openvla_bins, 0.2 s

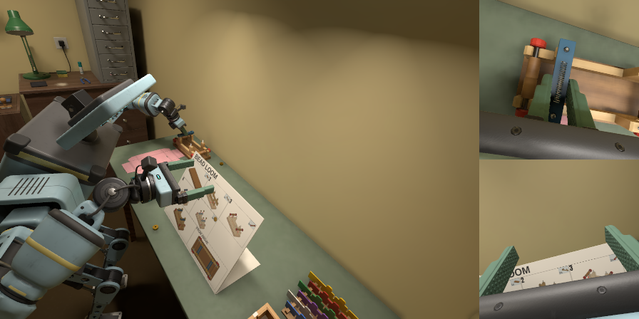R -109 43 619, 82 -17 55, 54 54 -65, 110. L -329 -160 1389, 28 57 77, 66 47 -59, 19. Base. Camera 770, 11 -83 -55

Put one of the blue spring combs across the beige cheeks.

128 128 128 128 128 128 255 128 130 130 128 128 128 0 128 128 128
